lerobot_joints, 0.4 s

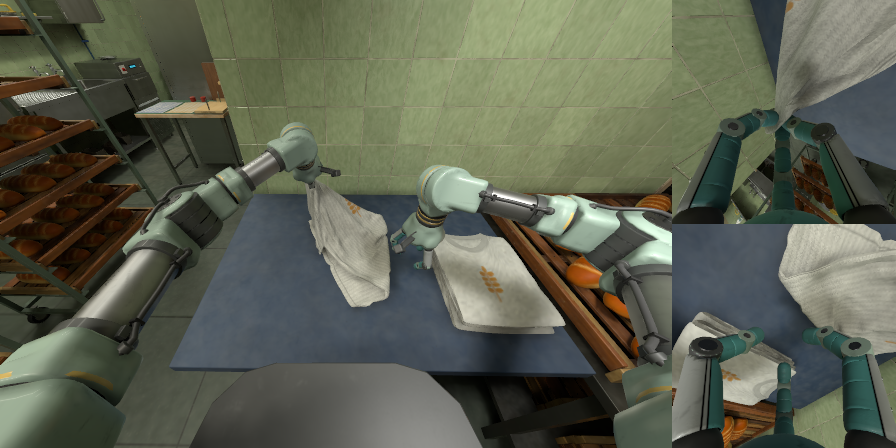R joints 84 43 -83 111 114 -111 93, 503 -207 186, 15 -2 -99, 97 17 15, 49, tips 0 -34 146, 28 16 146, -28 16 145. L joints 81 12 -67 63 69 -90 88, 766 85 259, 64 0 -77, -74 -26 -62, 1, tips 0 4 147, 13 -8 147, -4 -5 149. Torso joints 411. Base. Head 0 42. Camera 111 -1 652, 74 0 -67, 0 -100 0
{"right_j1.pos": 83.5, "right_j2.pos": 43.2, "right_j3.pos": -83.5, "right_j4.pos": 110.8, "right_j5.pos": 113.6, "right_j6.pos": -111.3, "right_j7.pos": 93.4, "right_grip.pos": 35, "right_thumb_x.pos": 0.0, "right_thumb_y.pos": -34.0, "right_thumb_z.pos": 146.1, "right_index_x.pos": 27.6, "right_index_y.pos": 15.8, "right_index_z.pos": 145.7, "right_middle_x.pos": -27.8, "right_middle_y.pos": 16.3, "right_middle_z.pos": 145.5, "left_j1.pos": 80.6, "left_j2.pos": 11.9, "left_j3.pos": -67.4, "left_j4.pos": 62.7, "left_j5.pos": 69.4, "left_j6.pos": -89.8, "left_j7.pos": 88.4, "left_grip.pos": 1, "left_thumb_x.pos": 0.0, "left_thumb_y.pos": 4.1, "left_thumb_z.pos": 147.4, "left_index_x.pos": 13.1, "left_index_y.pos": -8.0, "left_index_z.pos": 146.8, "left_middle_x.pos": -4.2, "left_middle_y.pos": -4.7, "left_middle_z.pos": 149.1, "t1.pos": 410.9, "forward.pos": 0.0, "left.pos": 0.0, "turn_left.pos": 0.0, "pan.pos": 0.0, "tilt.pos": 42.1}

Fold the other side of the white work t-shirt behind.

{"right_j1.pos": 83.2, "right_j2.pos": 38.0, "right_j3.pos": -86.4, "right_j4.pos": 110.3, "right_j5.pos": 112.6, "right_j6.pos": -109.7, "right_j7.pos": 103.1, "right_grip.pos": 40, "right_thumb_x.pos": 0.0, "right_thumb_y.pos": -36.6, "right_thumb_z.pos": 146.4, "right_index_x.pos": 31.5, "right_index_y.pos": 17.8, "right_index_z.pos": 146.4, "right_middle_x.pos": -31.5, "right_middle_y.pos": 17.9, "right_middle_z.pos": 146.9, "left_j1.pos": 80.5, "left_j2.pos": 12.0, "left_j3.pos": -67.4, "left_j4.pos": 62.7, "left_j5.pos": 69.4, "left_j6.pos": -89.8, "left_j7.pos": 88.4, "left_grip.pos": 12, "left_thumb_x.pos": 0.0, "left_thumb_y.pos": -15.0, "left_thumb_z.pos": 135.8, "left_index_x.pos": -8.3, "left_index_y.pos": 5.0, "left_index_z.pos": 132.9, "left_middle_x.pos": 21.4, "left_middle_y.pos": 11.8, "left_middle_z.pos": 129.2, "t1.pos": 410.9, "forward.pos": 0.0, "left.pos": 0.1, "turn_left.pos": 0.0, "pan.pos": 0.0, "tilt.pos": 42.1}
